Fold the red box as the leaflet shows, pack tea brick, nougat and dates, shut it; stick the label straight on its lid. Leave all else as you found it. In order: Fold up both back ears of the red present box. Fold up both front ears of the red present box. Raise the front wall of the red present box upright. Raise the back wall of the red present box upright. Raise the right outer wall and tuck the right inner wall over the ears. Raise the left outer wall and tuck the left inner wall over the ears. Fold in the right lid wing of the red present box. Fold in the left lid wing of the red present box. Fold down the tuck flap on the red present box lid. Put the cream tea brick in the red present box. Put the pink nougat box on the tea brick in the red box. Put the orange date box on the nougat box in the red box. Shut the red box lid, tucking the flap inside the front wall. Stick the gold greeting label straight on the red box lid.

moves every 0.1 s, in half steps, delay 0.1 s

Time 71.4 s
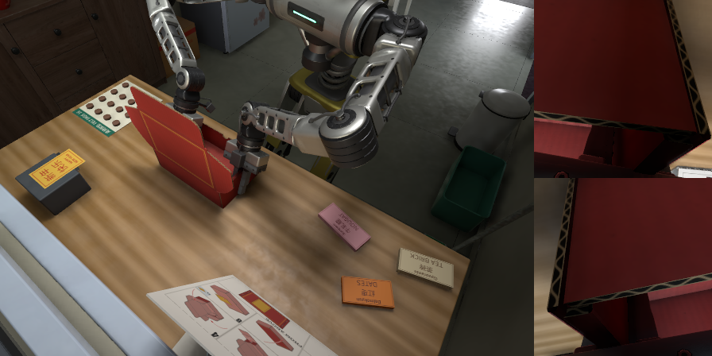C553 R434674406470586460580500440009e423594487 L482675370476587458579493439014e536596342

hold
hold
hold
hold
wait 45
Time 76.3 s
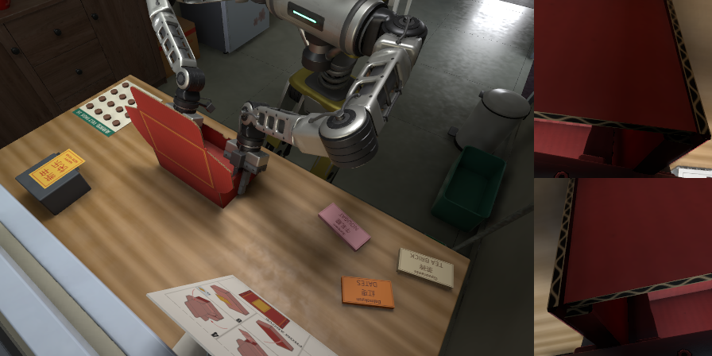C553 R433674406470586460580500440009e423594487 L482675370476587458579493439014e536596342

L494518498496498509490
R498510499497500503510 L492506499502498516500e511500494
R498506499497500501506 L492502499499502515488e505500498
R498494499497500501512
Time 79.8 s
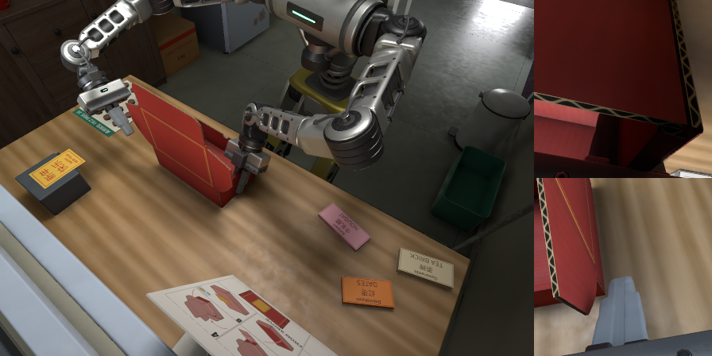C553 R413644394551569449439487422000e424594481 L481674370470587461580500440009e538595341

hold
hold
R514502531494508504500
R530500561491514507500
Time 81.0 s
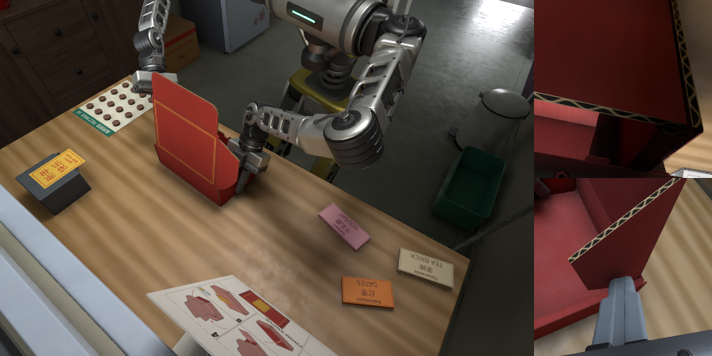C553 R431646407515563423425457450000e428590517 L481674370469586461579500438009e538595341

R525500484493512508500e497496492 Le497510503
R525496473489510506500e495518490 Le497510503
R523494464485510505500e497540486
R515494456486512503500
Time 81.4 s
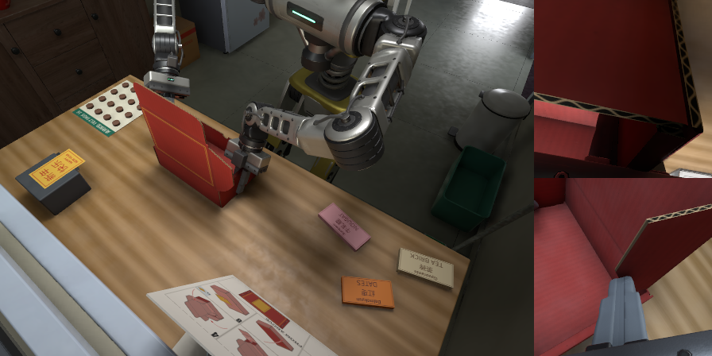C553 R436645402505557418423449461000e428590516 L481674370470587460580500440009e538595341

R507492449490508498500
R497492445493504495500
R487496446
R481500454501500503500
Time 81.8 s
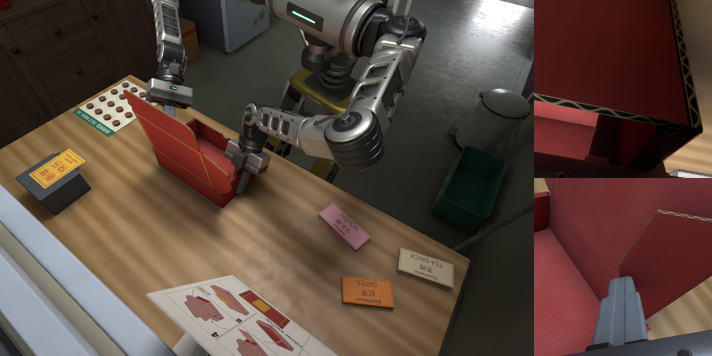C553 R437644392501551414421448468000e426597509 L481674370471587460580500441009e538595341

R481500465504500506500
R483500476504500506500
R489500489503500503500
hold
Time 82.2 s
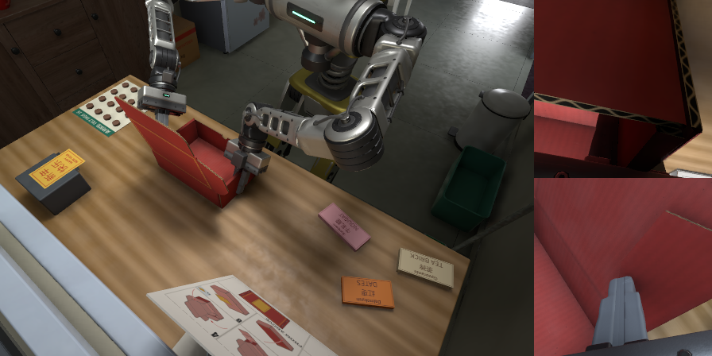C553 R434644385500553415423446466000e424597501 L481674370471587460581500441009e538595341

hold
R512500520501498503500
R527500536502492507500
R535502543510474519500e501462524
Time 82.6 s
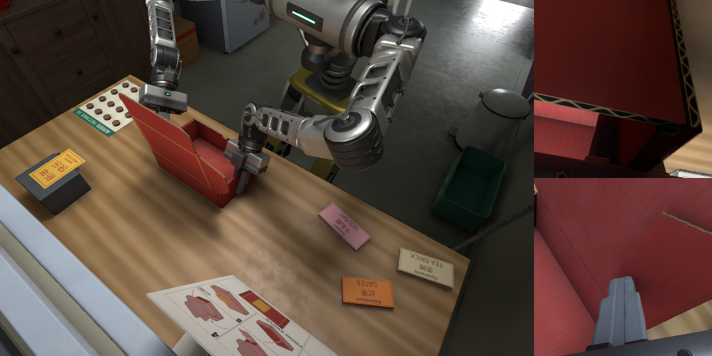C553 R436643388500554416424446465000e425596502 L481674370471587460580500441009e538595341

R537504544517456532500e498426506 L497506501497502503510e497504501
R537502542520446538500e501418498 L496500499497502503506e497500503
R537502544522444538500 L495490496497502503509
R537502544522444538500 L499464497
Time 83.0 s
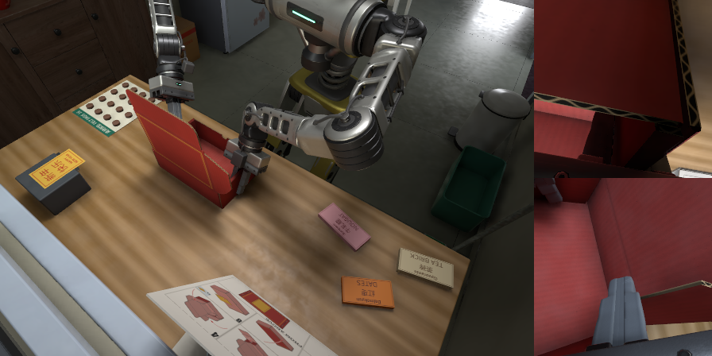C553 R444644397512565425454437437000e425584505 L481673370470586460580500440017e538595341

R535506543522444538500 L503436503
R530518539520444538500e500488496 L504424506e508454495
R524532533520446538500e497484473 L506426502498502499500e513450494
R514544520522446538500e495482451 L514434486499516504500e545454483
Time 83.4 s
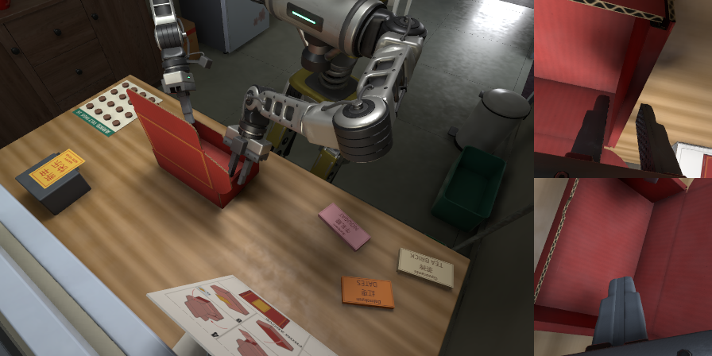C553 R451646406519580443503442419000e425577504 L482660370469586459579500439026e540588340

R505552510522444538500e494486438 L521442467500534506474
R498558506522444538500e495494434 L529456451498550510500
R494556504519446540500e497510437 L530466443498562512500
R492554503519446540500e499516435 L528474438498566512500
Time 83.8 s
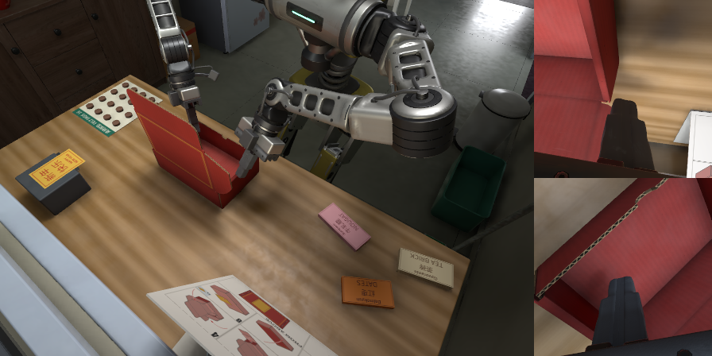C553 R451658409513593464551463422000e424575491 L487648362453583470559503419000e558579334

R490552503519450535500 L520476437496566511500
R490546503513468522500 L505482444496558511500e595490515
R492538503505486510500e499528487 L488488453498548510500
R492534505e497536503 L482490459497542507500
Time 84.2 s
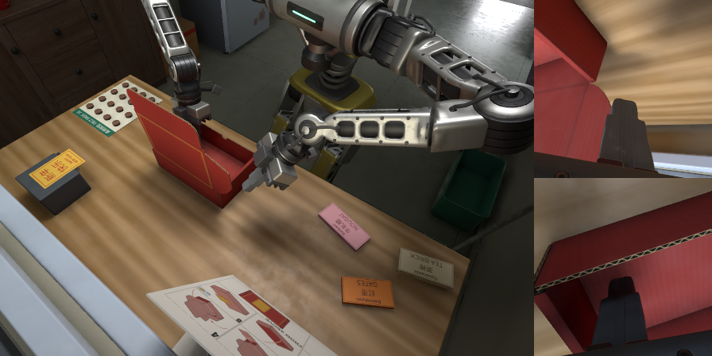C553 R450668409501597477578485440000e425577479 L489644350438578493517505402000e588577335

R493532502e497532501 L475492465496540509500
R498532499500500500500e498522493 L468496473496542509500e483516494
R500532500 L464500477497544507500e476534489
R500526500 L459506495498550510500e468552488
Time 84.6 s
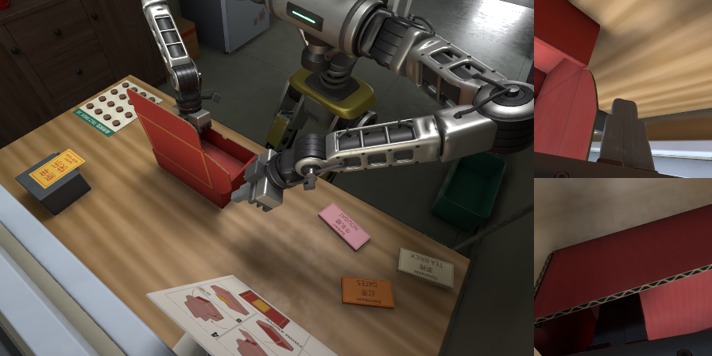C553 R449676410501598478579486440000e424584479 L483642342433574512486503401000e589577335

R500516500 L448510523498558512500e451554488
L455512532498550510500
L476506518498526506500
hold
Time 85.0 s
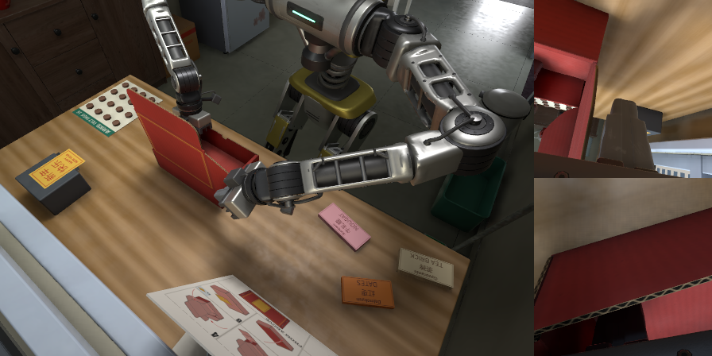C553 R449676410501597478579486440000e424585478 L474644346437569535452500412000e579588333

hold
hold
L530502527494492504500
L555502551489486506500
L546502552488486508500e550468511
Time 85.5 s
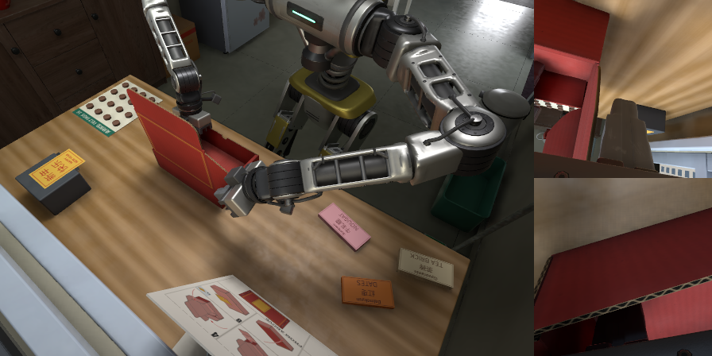C553 R449676410501598478579486440000e424585478 L477644348435569532453497412000e582588333

R500516500500500500500 L523506541489488506500
L512510535490488505500
L510512536490488505500
L502510535488488504500e501530498
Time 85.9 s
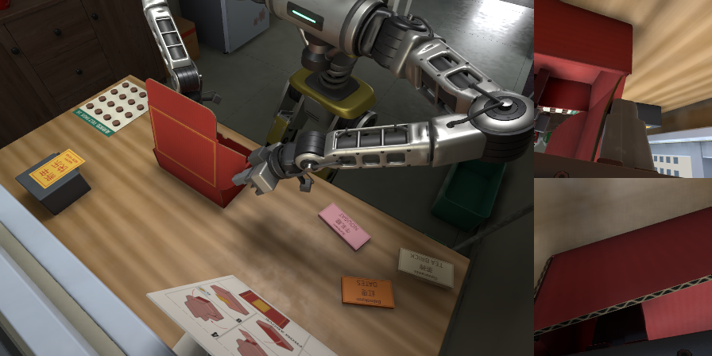C553 R449676410500598478579486441000e424585478 L484645358429568519463486408000e589582335

L493506529487486506500e497548497
L490506526486482508500
L480504531481480510500e467562496
L465498536476476512500e434566494
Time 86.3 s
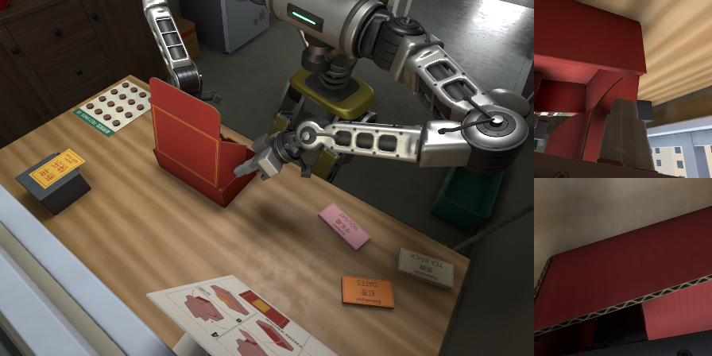C553 R449676410500598478579486441000e424585478 L484646364424565504474475407000e588590334

L450492530481474516500e411558498
L437488519486476518500
L437490503494484517500
L442494488500494511500
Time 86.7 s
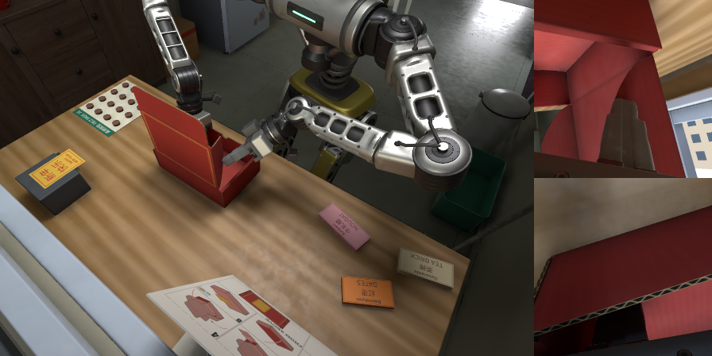C553 R449676410500597478579486441000e424585478 L474644371419555481494460408000e572602334

L449496476
L453498471500500500500
L462500470497500497500
L474502473496500494500
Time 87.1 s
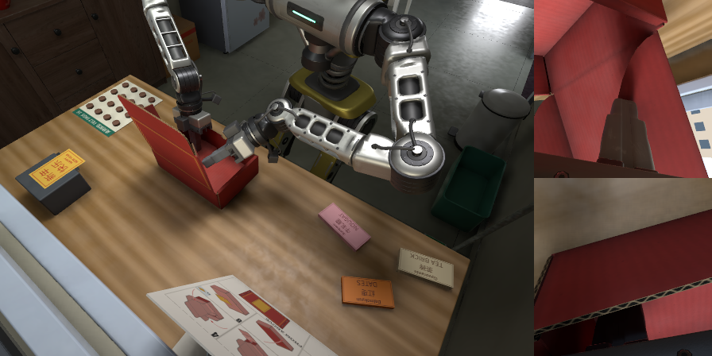C553 R448676409500597477579486440000e424585478 L463643367417551479499460408000e565604335

L486500482
L495502492499500497500e494490500
hold
hold
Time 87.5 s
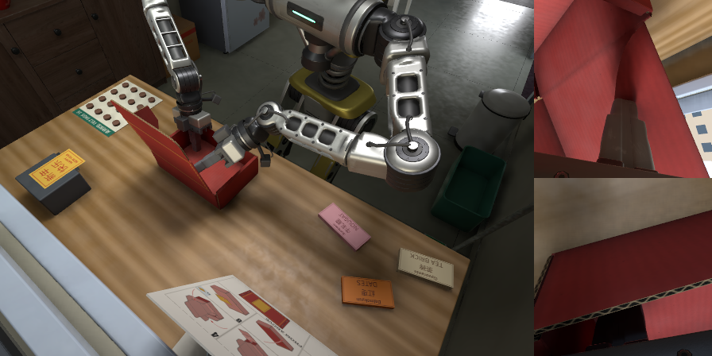C553 R448676409500597477579486440000e424585478 L460643364418553478497458409000e562602334

L527500536497502490500
L555494575498506478500
L561480588497510469500e463460501
L554464577495512462540e449438504
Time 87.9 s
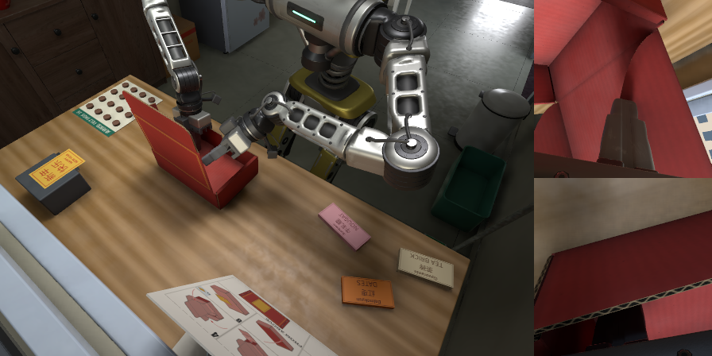C553 R448676409500597477579486440000e424585478 L466642372422559479492458410000e561600334

L537436549494512459540
L520406521495512457540
L509390505495514457520
L503388503497514458500
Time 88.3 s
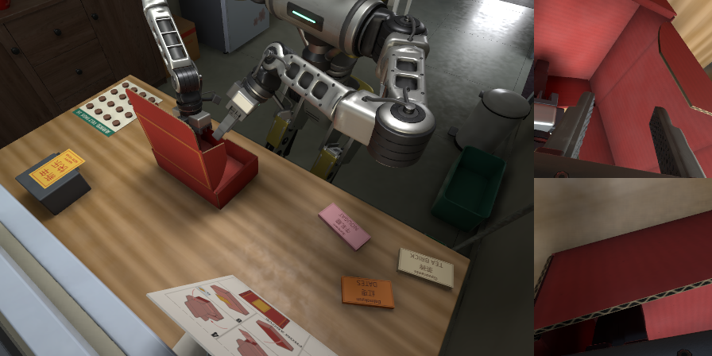C553 R448676409500597477579486440000e424585478 L474629382440578482473459413052e552583336

L497388497497514458500
L487394489496514460500
L464420467496514460500
L440454445496512460500
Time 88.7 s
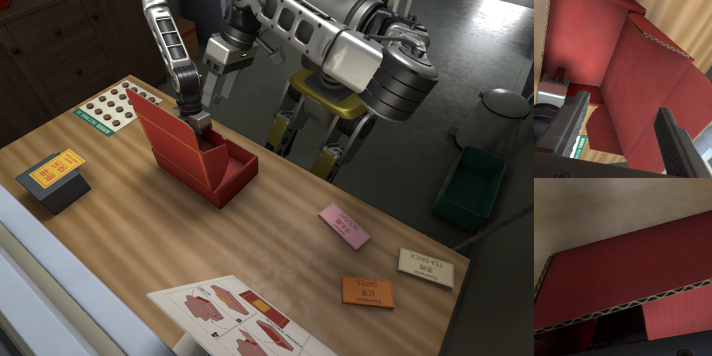C553 R448676409500597477579486440000e424585478 L474604381465592484452468418060e545566342

L427494433497508469500e440488539
L431528435496506481500
L454568452
L478592474498500499500
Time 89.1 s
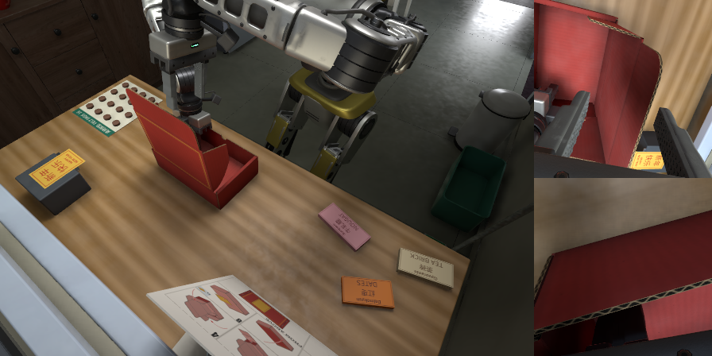C553 R448676409500597477579486440000e424585478 L460600369486598484440479423060e532563350

L492568488
hold
L498504499500500500500
hold
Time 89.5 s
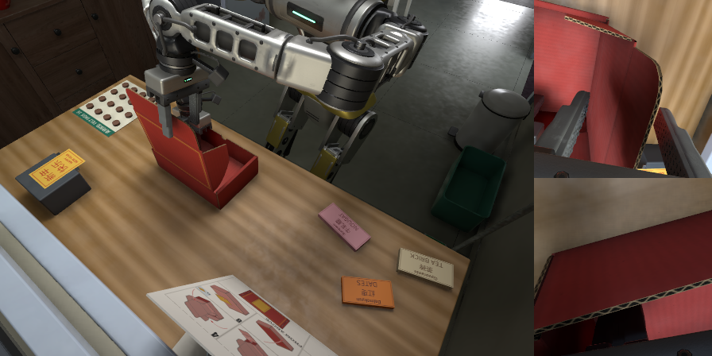C553 R448676409500597477579486440000e424585478 L458613366487598484440479423060e531569348

L498502499497500501460
L496506499482500514460
L496508499463500529460
L497508501453500538500
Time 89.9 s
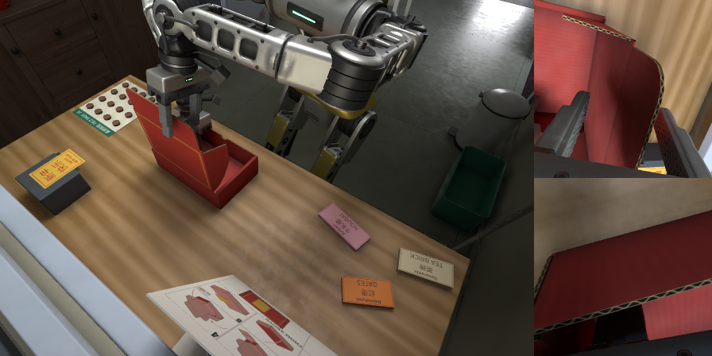C553 R448676409500597477579486440000e424585478 L457614366483596478441472425060e532569348

L498508499448500540500e508480501
L499514497446500539475e495484509
L497518497446500541500
L496520494446500541500
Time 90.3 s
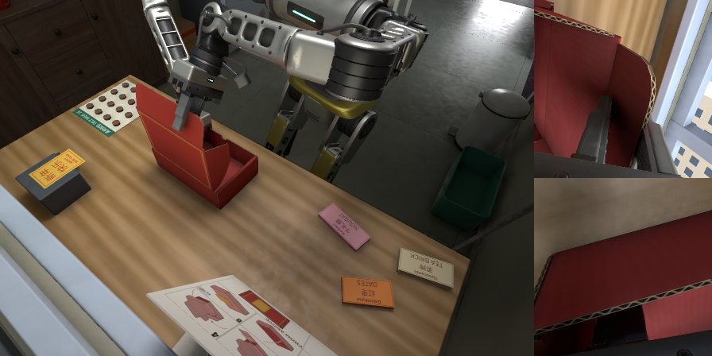C553 R448676409500597477579486441000e424585478 L458615367457572446456431443014e533565348

L497522497446500541500
L499524497446500541500
L500522500449500538500
L500514500467500524500e460524532
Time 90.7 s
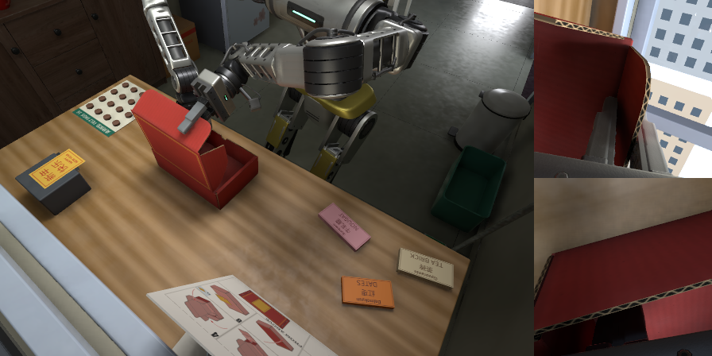C553 R448676409500597477579486441000e424585478 L457618367440528425483404478012e524569353

hold
hold
hold
R498502499500500500500 L498502499500500500500
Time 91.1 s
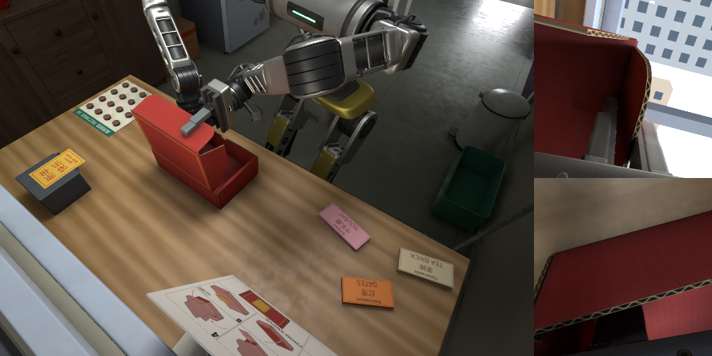C553 R448676409500597477579486441000e424585478 L458619367438510423494401492012e519572357

hold
hold
hold
hold
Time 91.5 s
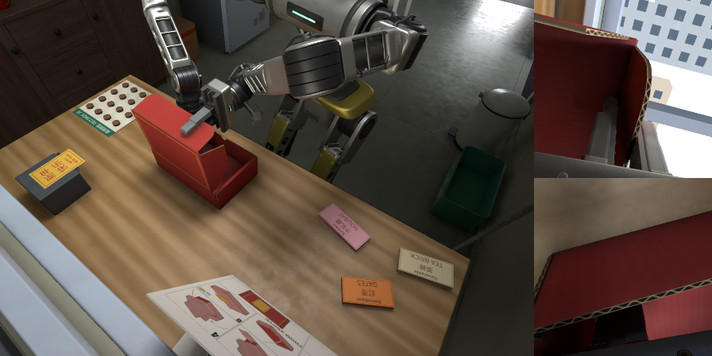C553 R448676409500597477579486441000e424585478 L458619367437510423494401492012e519572357

R502510501501500498500 L498506493501496498500
R502516501 L497508490
R501516503501502498500 L497508490499496497500
hold
hold
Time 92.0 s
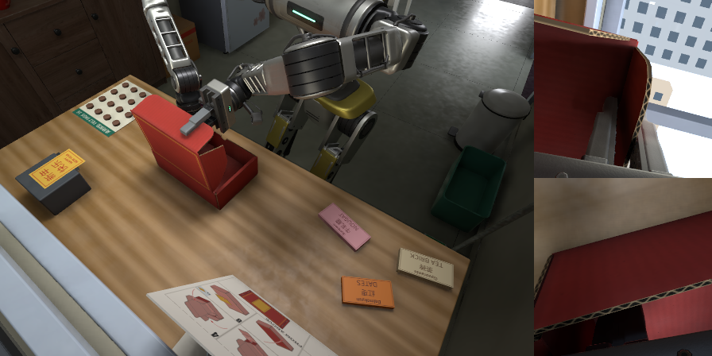C553 R448676409500597477579486440000e424585478 L457619367438510422494401492012e519572357

hold
L515494512522498481540
L529482530544498463540
L534462541551498457540
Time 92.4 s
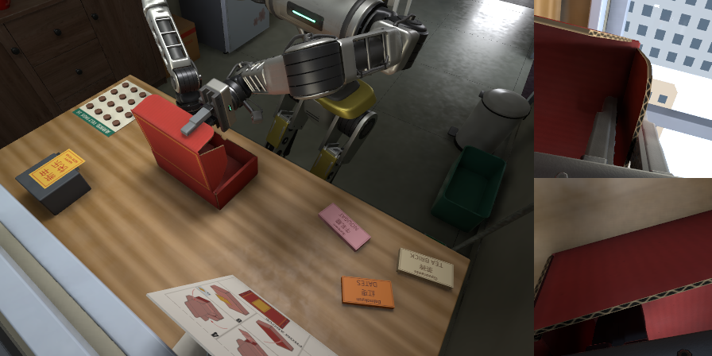C553 R448676409500597477579486440000e424585478 L459619368439519423488402485026e521571356

L534448539549498461522e547454479
R502504501 L551448524536496478500e554432489
R503486503 L568458501523490496500e563426492
R503448503 L570486474522472509500e559464480
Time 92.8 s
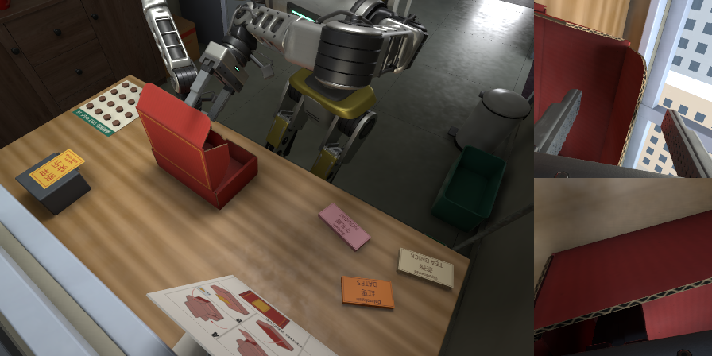C553 R448676409500597478579486440000e424585478 L468609375450557435466418454074e532561351

R501414503 L566514451531456514500e556510461
R500406504499498497500 L560534439538450517500e558536454
R499410513 L554540437538450519500e568542451
R490424537496494494500 L553540439538450519500e574544458
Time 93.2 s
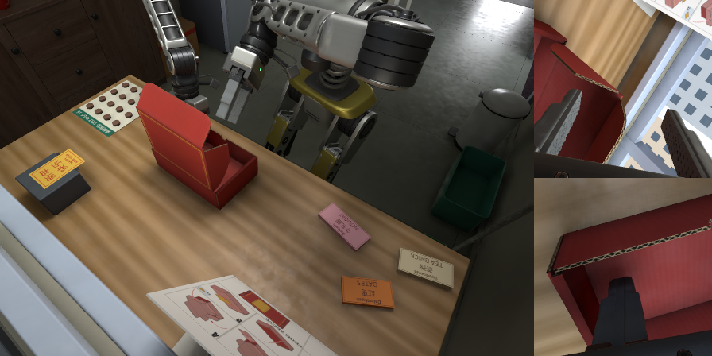C553 R449661410501597477579485440000e424576484 L483610367462568437489429430074e545559344

R480440559491490490500 L557538441538450517500e583544463
R472460577487490489500 L563538449538450517500e591544469
R469472585487490489500 L570536456536450518500e599540478
R469478587489490489500 L576534463536452518500
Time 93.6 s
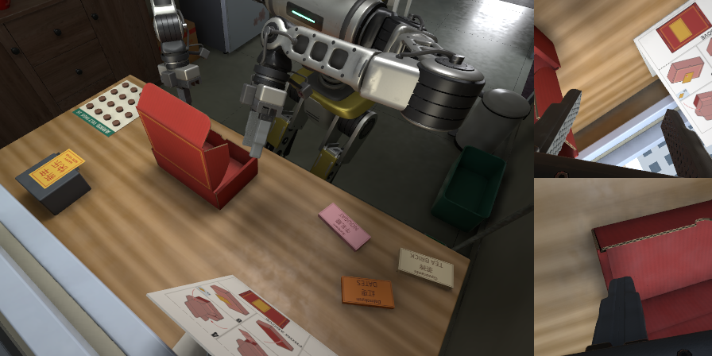C553 R445647422508595471581477446000e426574506 L495619354474581447528454416074e563569336

R467478586491490490500 L579532468538452517500
R467478586489488489500 L580532471538450517500
R468480582489490489500 L580532471536450518500
R481490550494494493500 L580532471528448515500
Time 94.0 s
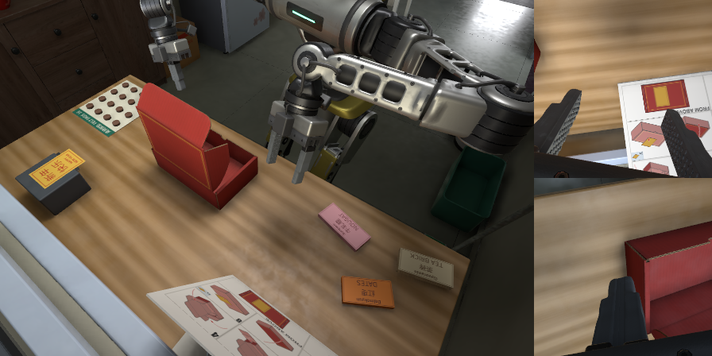C553 R438641441519591464583466456000e437583532 L512626347479591463563484424074e588578335

R494498517 L581532469520444510500
L579532468511440504500
L580532471504436500500
L582530472501434498500
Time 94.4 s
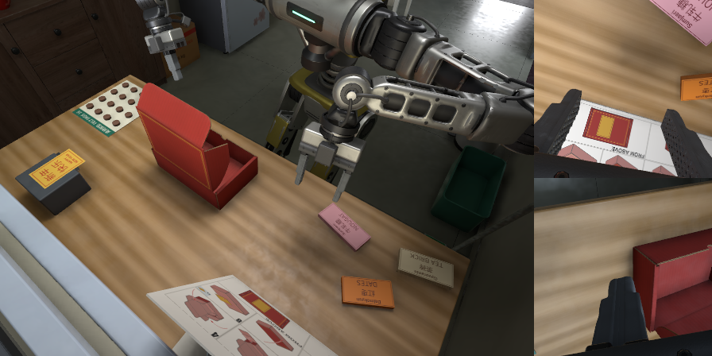C553 R436640447522590462583462459000e442587538 L530633340485594471590501456074e609585342

L581532469499436497500
L581532469498436499500
L580530471498436499500
L582530472498436499500
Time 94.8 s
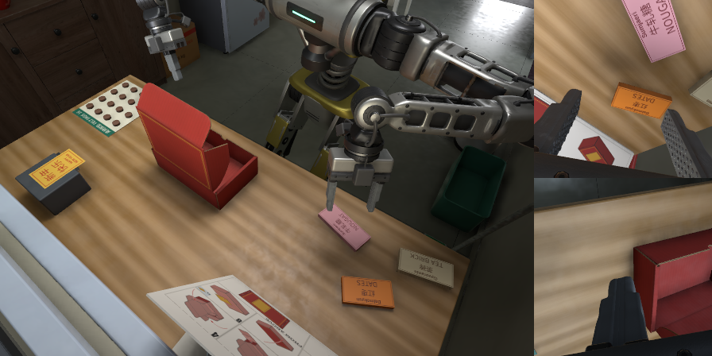C553 R436640448522590462583462459000e441587538 L547640333501595467600500504074e619588349

L580532471498436499500
L580532471498434499500
L578534470500434500500
L575538471500436500500e520506525
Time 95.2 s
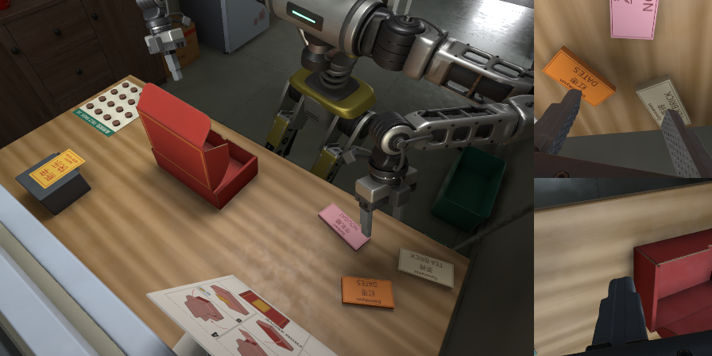C553 R436640448522590462583462459000e441587538 L565647327517594471586500551074e627589356

L575544473500436500500e515508521
L572548474500436500500
L564548478500440500500
L537532487500464500500
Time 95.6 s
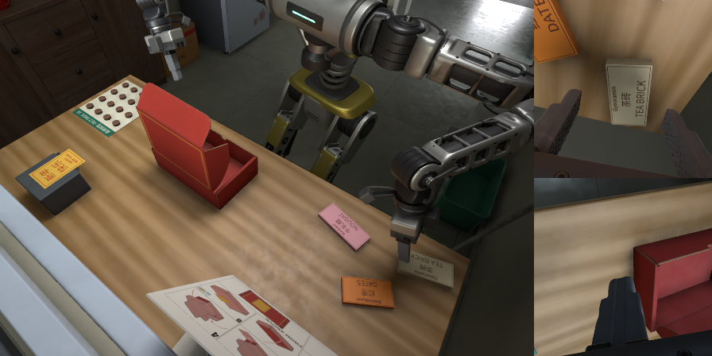C553 R436640448522590462583462459000e441587538 L582656321528594483551500586074e630590360

L511510494
L500500500498500499500
hold
hold
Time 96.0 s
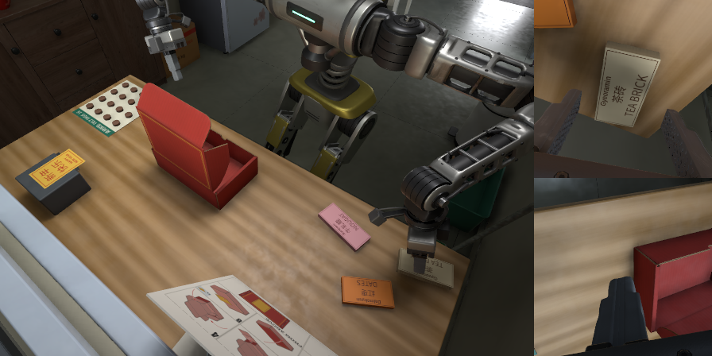C553 R436640448522590462583462459000e441587538 L587660319531594487537501593074e630590360

hold
hold
R498498499
hold
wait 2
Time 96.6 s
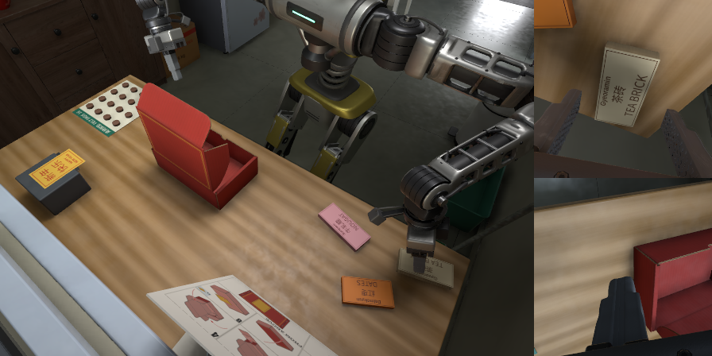C553 R435640447522590462583462459000e441587538 L587660319531594487537501593074e630590360

L521520489
L541544482500498500500
L535560486
L521562491
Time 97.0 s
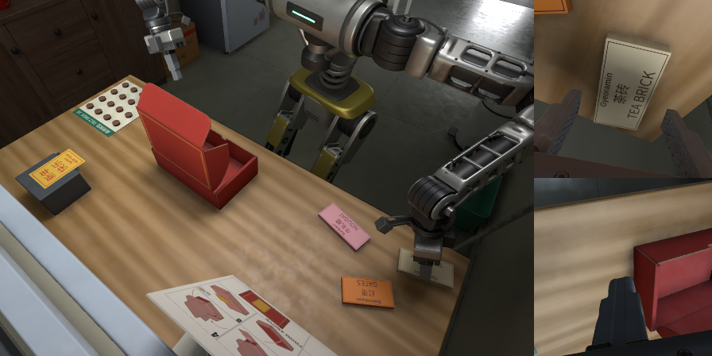C553 R435640447522590462583462459000e441587538 L592667317531594487536501593074e631590361

L508548497
L503528499500500500481
L500512500
hold
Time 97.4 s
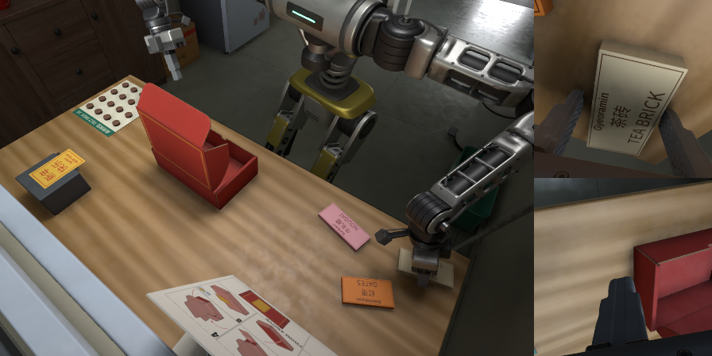C553 R435640447522590462583462459000e441587538 L594676316531594488536500593058e629590359

hold
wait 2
L498488499
L498470499
L497436503e518504524
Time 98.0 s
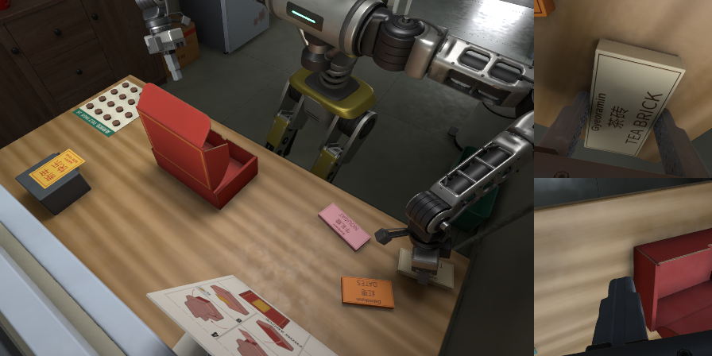C553 R435640447522590462583462459000e441587538 L594674316531594488536500593058e629590359

L488408508e520504525
L476404517500506500500e514502518
L462416526501516498500e504504506
L442446540501532498500
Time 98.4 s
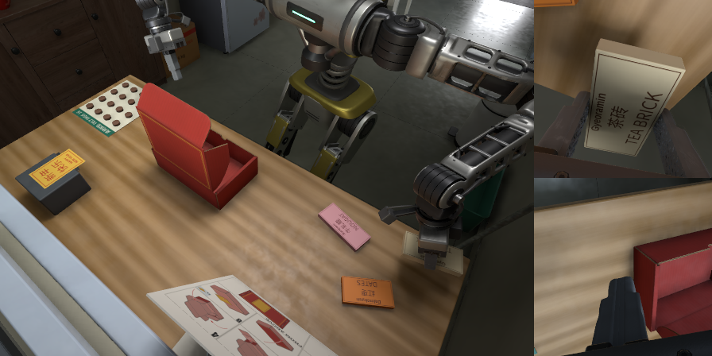C553 R435640447522590462583462459000e441587538 L590655319530594486539501592058e633590363

L422476551500544500500
L414494557500550500500
L413498559503552499500
L413500559507550498500
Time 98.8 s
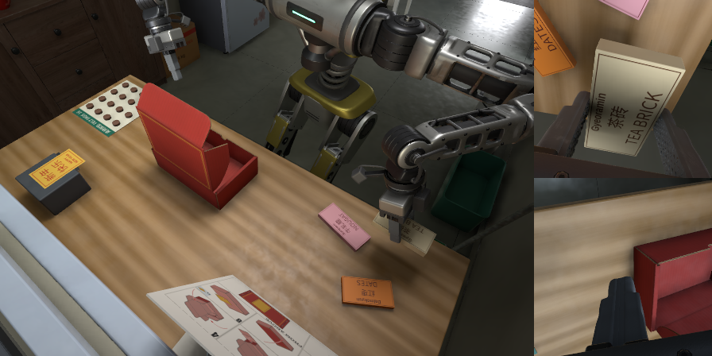C553 R435640447522590462583462459000e441587538 L573650330525594477568500574058e630590360

L413500559515546495500
L413500559518546492500
L411498558516546491500
Re500502500 L413498559514546492500e395490438
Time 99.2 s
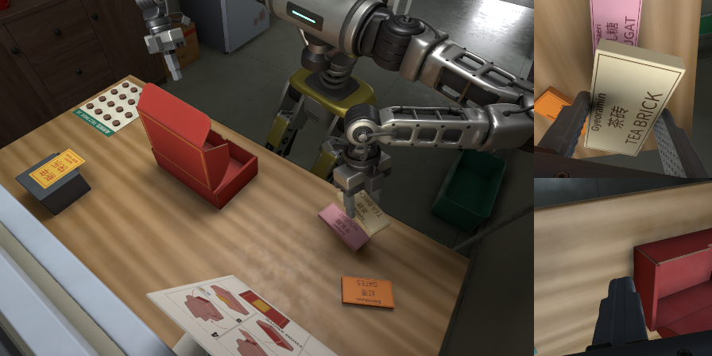C553 R435640447522590462583462459000e441587538 L554650343521595478589491544058e616589347

L413498559510546495500
L413498559505548498500
L413500559503552499500
L413500559500554504500
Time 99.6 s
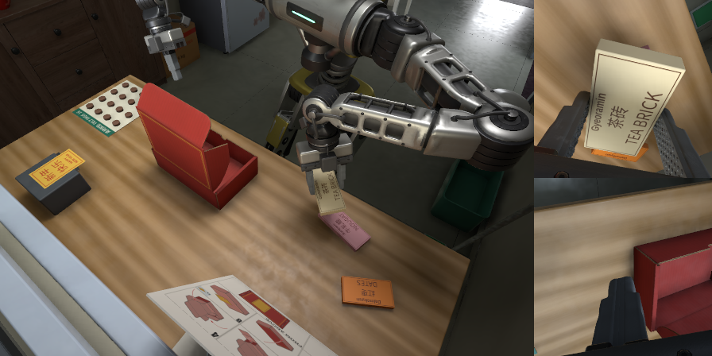C553 R435640447522590462583462459000e441587538 L535650356517596477598485509058e592588335

L413498559499554508500e397492490
L413498559498554512500
L413498559496554516500
L413500559497556520500
